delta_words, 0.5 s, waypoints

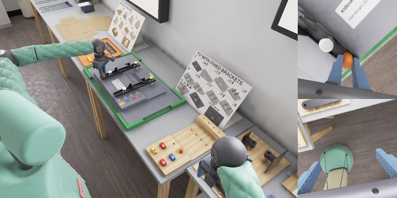R 210 729 335, 0 100 0, 54 0 -84, 110. L -301 925 1198, 0 100 0, -46 0 -89, 18. Camera 1019, 0 69 72, 100 0 0

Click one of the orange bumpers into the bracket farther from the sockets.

R near 1 tipaway 0 L down 12 near 1 tipaway 0 close 9
